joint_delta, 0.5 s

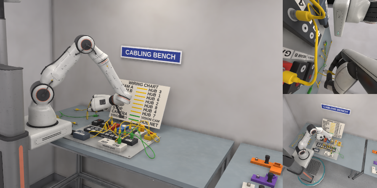R joints 35 34 113 -98 -107 -11, 493 -32 113, 56 67 -49, -77 64 1, 0, tips 25 51 154, 26 80 157, 9 65 89, -15 61 80, -31 60 72. Torso joints 573. Base. Camera -962 -1194 671, 85 47 -22, 50 -87 6

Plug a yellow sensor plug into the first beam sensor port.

R498527497486531471500t503520489i505480488m500500499r500500500l501500500 B500500500
